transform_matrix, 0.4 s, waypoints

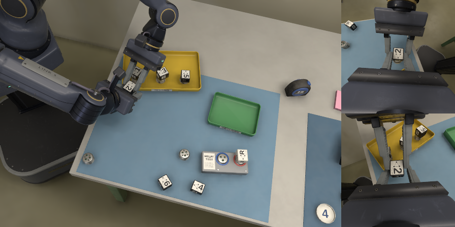R 373 379 78, -36 61 -70, 86 50 0, 48. L 367 388 112, 34 -62 -70, -87 -49 1, 29. Camera 808 243 865, -36 24 -90, 46 89 6
right matrix: -0.351 0.864 -0.360 0.373 0.610 0.503 0.612 0.379 0.710 -0.005 -0.704 0.078; gripper: 0.048
left matrix: 0.351 -0.872 0.343 0.367 -0.610 -0.490 -0.623 0.388 0.711 0.009 -0.704 0.112; gripper: 0.029

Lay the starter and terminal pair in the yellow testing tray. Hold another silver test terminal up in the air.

right matrix: -0.351 0.865 -0.360 0.378 0.611 0.502 0.612 0.371 0.710 -0.005 -0.704 0.078
left matrix: 0.351 -0.871 0.343 0.365 -0.610 -0.491 -0.622 0.392 0.710 0.009 -0.704 0.115; gripper: 0.000
